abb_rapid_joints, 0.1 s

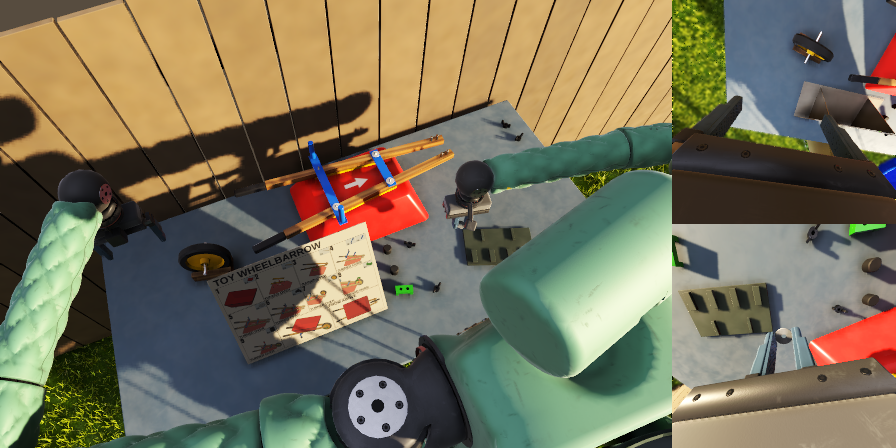R joints 59 55 -87 131 -119 85 90, 513 -186 155, 0 0 -100, 22 98 0, 23. L joints 86 85 -85 110 90 -92 25, 628 602 403, 0 0 -100, 0 -100 0, 110. Torso joints 793. Base. Camera -5 283 1303, 49 -11 -87, -35 -93 -8
T_ROB_R: MoveAbsJ [59.2,54.9,-87.3,131.2,-118.5,84.7,89.8], vmax, fine, tool0;
T_ROB_R: g_MoveTo 22.6;
T_ROB_L: MoveAbsJ [86.5,85.2,-84.7,110.4,90.2,-91.6,25.2], vmax, fine, tool0;
T_ROB_L: g_MoveTo 110.0;
Set_torso [792.7];
Set_base [0.0,0.0,0.0];

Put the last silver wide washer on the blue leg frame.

T_ROB_R: MoveAbsJ [61.0,47.6,-86.0,125.9,-116.5,87.1,88.6], vmax, fine, tool0;
T_ROB_R: g_MoveTo 0.0;
Set_base [0.0,0.1,0.0];
